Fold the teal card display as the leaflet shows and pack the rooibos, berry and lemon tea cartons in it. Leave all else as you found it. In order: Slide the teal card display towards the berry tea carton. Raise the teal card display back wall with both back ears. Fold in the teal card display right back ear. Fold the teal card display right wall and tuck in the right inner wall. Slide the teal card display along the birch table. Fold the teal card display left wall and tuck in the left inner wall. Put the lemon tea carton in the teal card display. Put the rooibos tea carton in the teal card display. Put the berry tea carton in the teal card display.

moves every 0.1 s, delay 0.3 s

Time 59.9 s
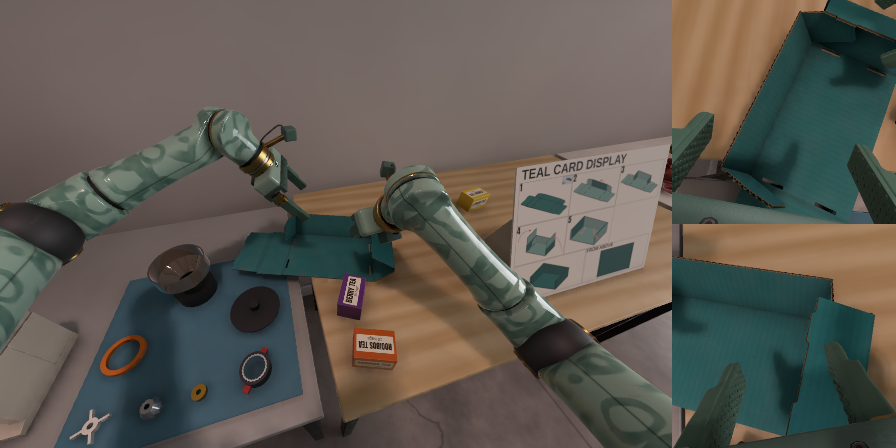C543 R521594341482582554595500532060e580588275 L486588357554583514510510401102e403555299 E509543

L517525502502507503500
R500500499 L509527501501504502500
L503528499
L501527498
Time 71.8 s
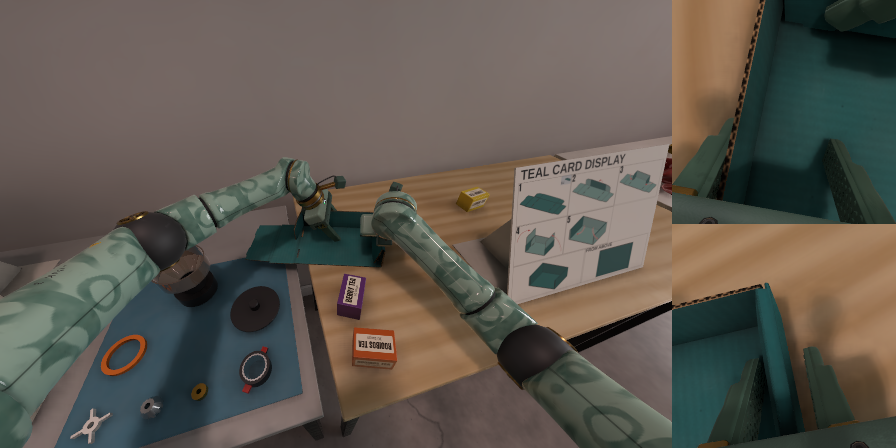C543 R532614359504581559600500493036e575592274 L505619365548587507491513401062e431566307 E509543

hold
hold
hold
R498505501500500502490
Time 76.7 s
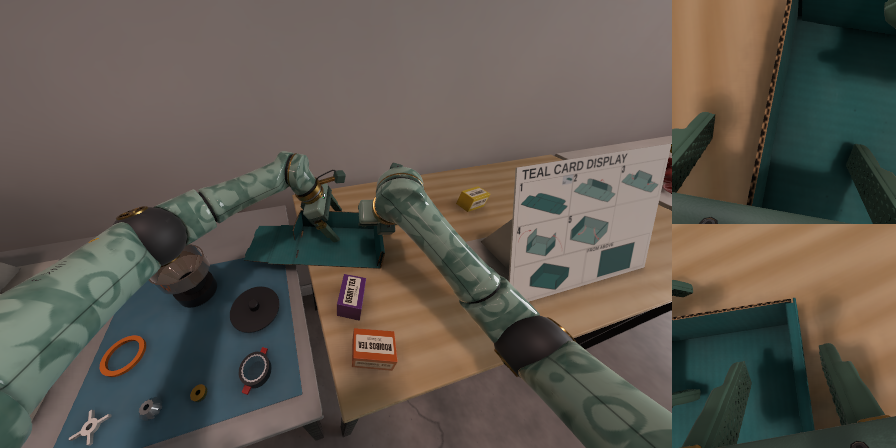C543 R528600354498582557600500504052e573588276 L505615367548588508490514401100e432563308 E509543

R495499494 L480467492498496496489
L471471489497494495500
L465474486496493494490
L462474484496493493500
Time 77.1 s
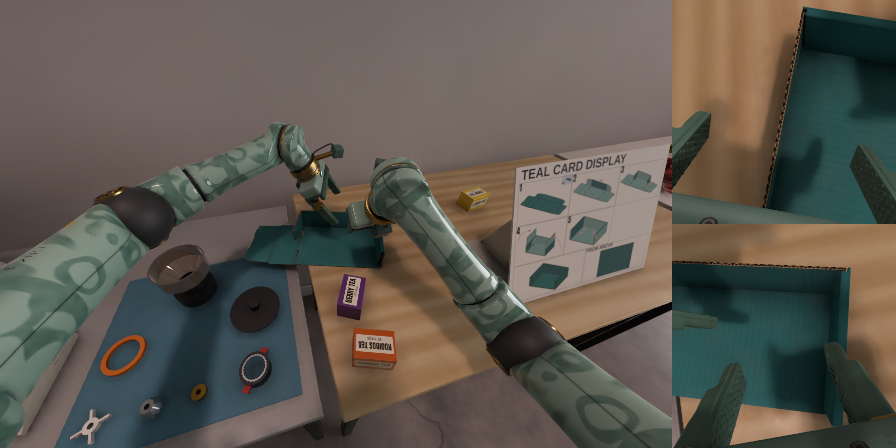C543 R520596345488585551597499524060e570589277 L502599368548587509493514401106e428555309 E509543

L465477484497494493500
L479486490498496496500
L493495496
hold
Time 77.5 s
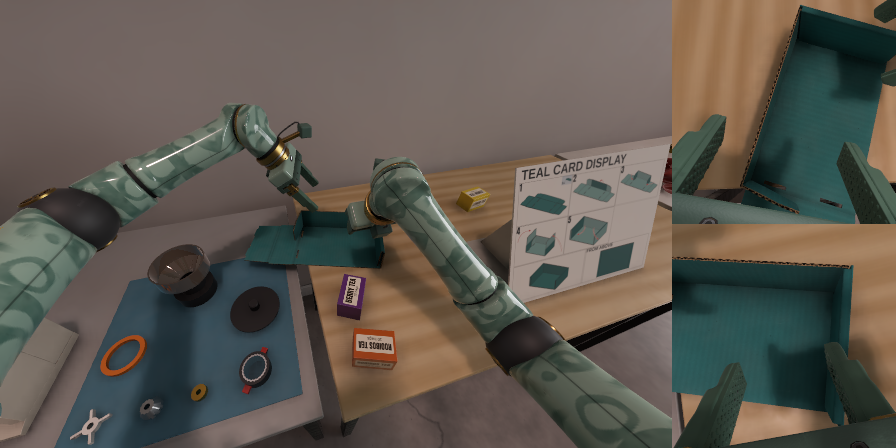C543 R520596345488585551597499524060e571589277 L488587363555583510504510401085e411553304 E509543

hold
hold
hold
R499500499
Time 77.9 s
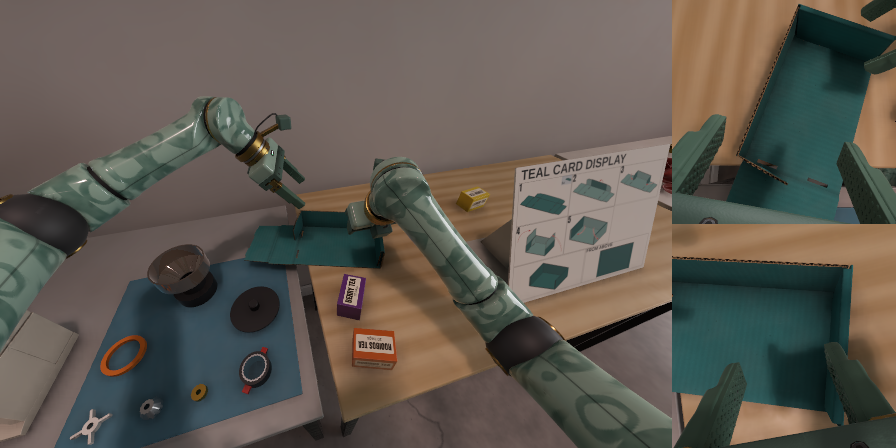C543 R519596345488586550597499524060e570589277 L483583361557581511508508401085e404553301 E509543

hold
hold
R500499499
hold
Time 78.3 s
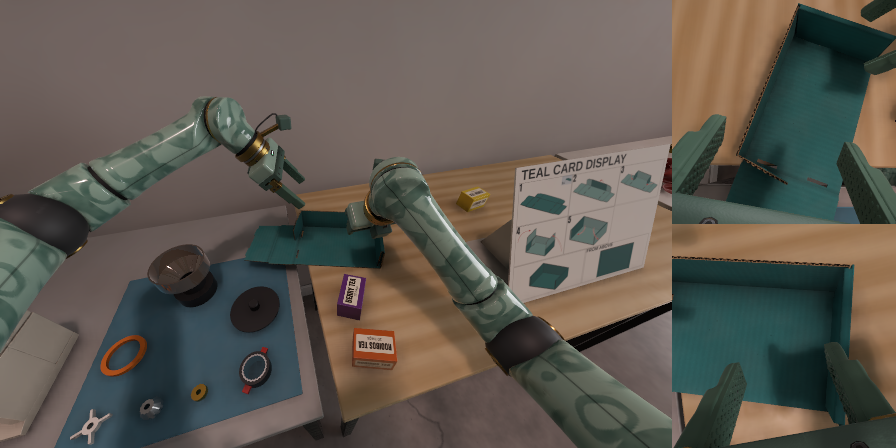C543 R519596345488586550597499524060e570589277 L483583361557581511508508401085e405553301 E509543

hold
R489512507495497499474
R478524515491494498460
R475527518491493498460
R477526516492493498478
R483524511494494499500
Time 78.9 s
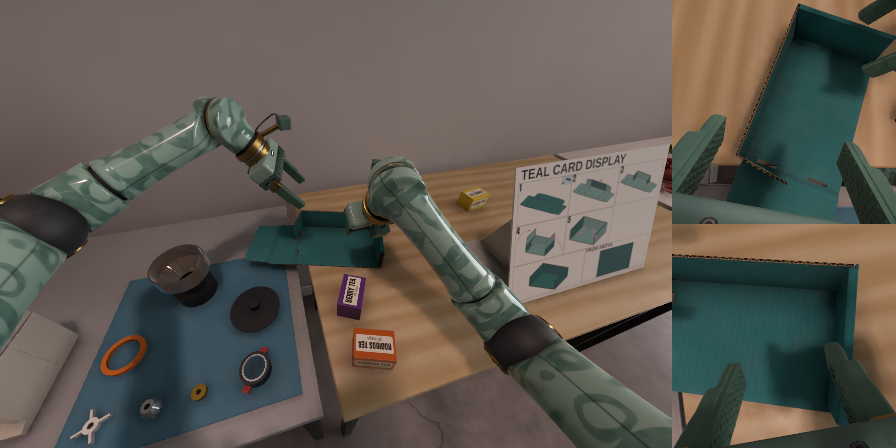C543 R517598346488587547597499526052e569588278 L483583361557581511508508401085e405553301 E509543

R489522507497496499500
R494520503
R498517501500500500500
R500514500
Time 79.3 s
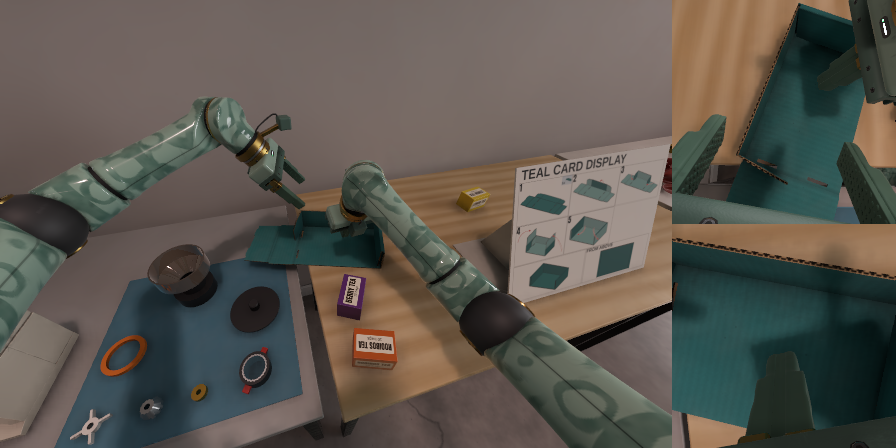C543 R508610353487593534593500536000e559582282 L483583361557581511508508401085e405553301 E509543

R500511499
R501508499
R502508500
R505508501
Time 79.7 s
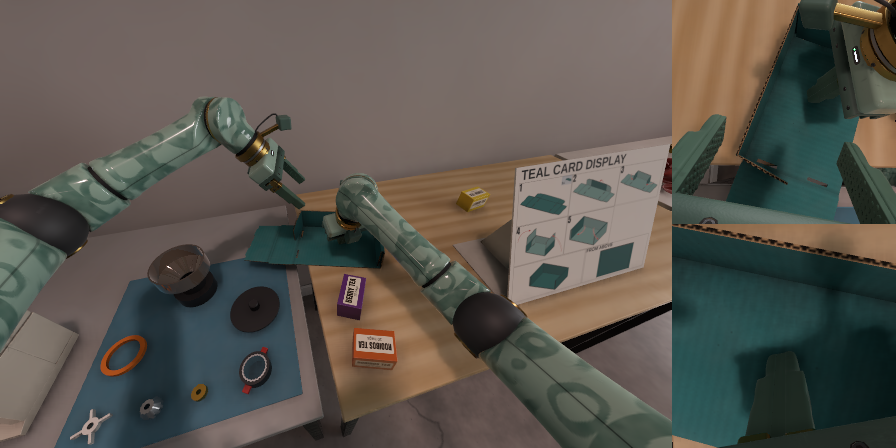C543 R506618354487594533593500537000e558583281 L483583361557581511508508401085e405553301 E509543

R511508503 L500501501
R519509505
R525509507499500499500
R529509509
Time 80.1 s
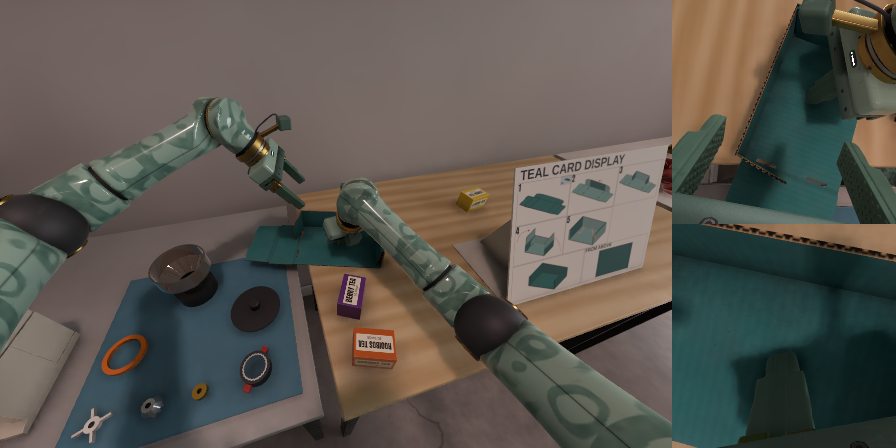C543 R506619355486593534593500537000e558584281 L483583361557581511508508401085e405553301 E509543

R532509510
R535509510
R534509510
R533509510
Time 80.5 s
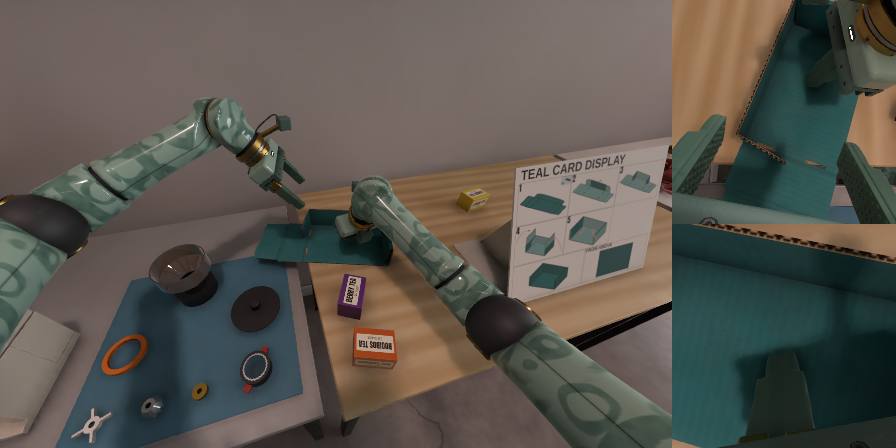C543 R514619357485593534593501538000e563584281 L483583361557581511508508401085e405553301 E509543

R534509510
R534509510
R535509509
R534509510
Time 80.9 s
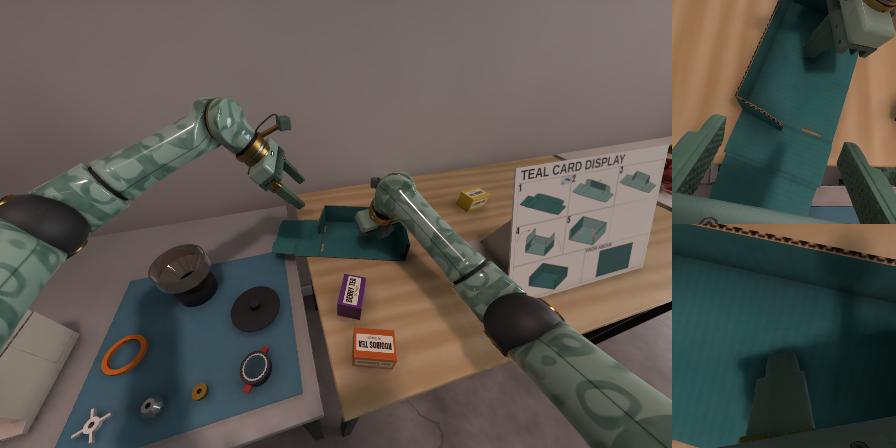C543 R527619361485593533593501538000e570583281 L483583361558581511508508401085e405553301 E509543

R534509509
R534509510
R532509508
R522509506
